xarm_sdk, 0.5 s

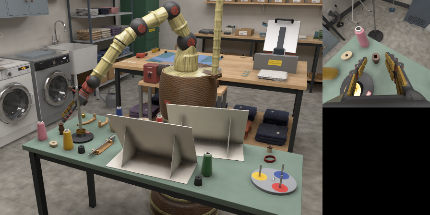R 756 -318 107, 54 -35 -77, -54 -84 0, 62. Base. Camera 1533 1287 805, -66 -67 -35, -71 70 1
arm.set_servo_cartesian([755.5, -317.8, 106.6, -179.8, -39.9, -33.0])
arm.set_gripper_position(397)
base.move(0.0, 0.0, 0.0)

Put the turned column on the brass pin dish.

arm.set_servo_cartesian([768.5, -325.2, 67.6, -179.8, -39.8, -32.9])
